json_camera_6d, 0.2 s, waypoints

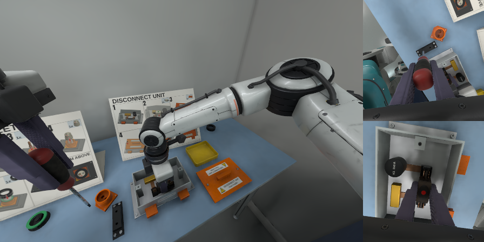R -71 240 453, 0 82 57, 44 51 -74, 23. L -232 96 224, 1 82 57, -10 -57 82, 29. Base. Camera 1344, 0 -82 -57
{"right": {"position": [-0.071, 0.240, 0.453], "rotation": [0.897, -0.249, 0.365, 0.442, 0.512, -0.737], "gripper": 0.023}, "left": {"position": [-0.232, 0.096, 0.224], "rotation": [-0.995, 0.066, -0.073, -0.098, -0.570, 0.816], "gripper": 0.029}, "base": [0.000, 0.000, 0.000]}

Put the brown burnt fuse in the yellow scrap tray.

{"right": {"position": [-0.071, 0.228, 0.445], "rotation": [0.897, -0.249, 0.365, 0.442, 0.512, -0.737], "gripper": 0.001}, "left": {"position": [-0.232, 0.096, 0.223], "rotation": [-0.995, 0.066, -0.073, -0.098, -0.570, 0.816], "gripper": 0.000}, "base": [0.000, 0.000, 0.000]}
